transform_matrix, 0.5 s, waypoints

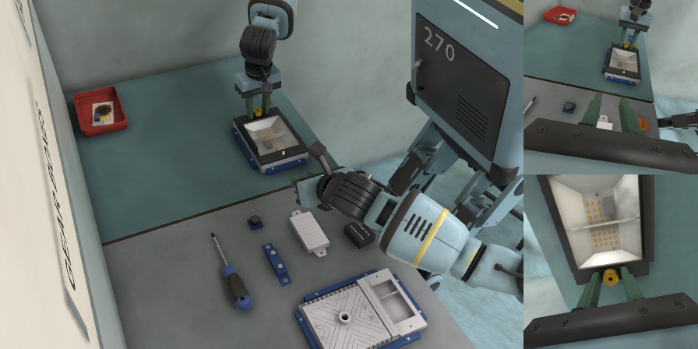R 364 -347 51, 0 0 -100, 100 4 0, 35. L 413 -13 133, -1 -82 -57, -100 2 -1, 30. Base. Camera 801 574 873, -31 -62 -72, -91 42 2
right matrix: -0.044 0.999 0.000 0.364 0.999 0.044 0.003 -0.347 0.003 0.000 -1.000 0.051; gripper: 0.035
left matrix: -0.021 -1.000 -0.010 0.413 -0.573 0.021 -0.819 -0.013 0.819 -0.012 -0.573 0.133; gripper: 0.030
base: 0.000 0.000 0.000

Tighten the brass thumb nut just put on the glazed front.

right matrix: -0.917 0.398 -0.001 0.364 0.398 0.917 0.001 -0.348 0.001 0.001 -1.000 0.050
left matrix: -0.022 -1.000 -0.010 0.413 -0.573 0.021 -0.819 -0.013 0.819 -0.012 -0.573 0.133
